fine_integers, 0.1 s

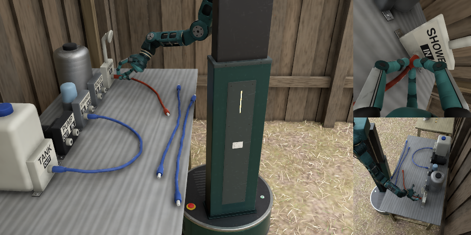R 263 482 50, 18 80 -57, 91 8 41, 13, tips 0 -16 151, 10 6 149, -15 9 151. Base. Camera -1341 427 686, 86 -12 -49, -15 -99 -3
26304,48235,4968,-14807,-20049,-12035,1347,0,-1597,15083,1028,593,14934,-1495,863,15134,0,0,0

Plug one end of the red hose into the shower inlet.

26304,48241,5056,-14837,-20068,-12014,1578,0,-1697,14984,1228,693,14934,-1595,963,15034,8,0,5
